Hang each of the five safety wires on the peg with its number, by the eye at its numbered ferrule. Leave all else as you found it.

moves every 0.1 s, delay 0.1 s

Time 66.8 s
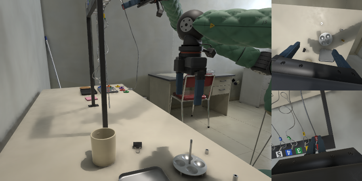C513 R485456445414539468535501406009e592469570 L540539381500600500519500402110e644498310

hold
hold
hold
hold
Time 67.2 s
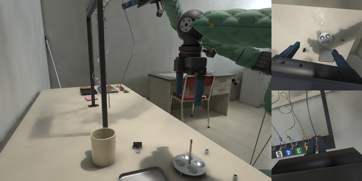C513 R485456445414539468535501406009e592469570 L540539381500600500519500402110e644498310

hold
hold
hold
hold
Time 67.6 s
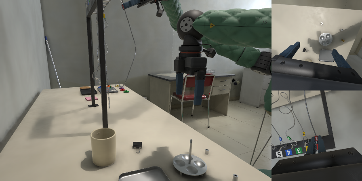C513 R485456445414539468535501406009e592469570 L540539381500600500519500402110e644498310

hold
hold
hold
hold
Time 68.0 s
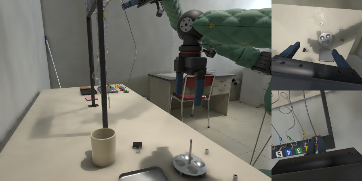C513 R485456445414539468535501406009e592469570 L540539381500600500519500402110e644498310

hold
hold
hold
hold
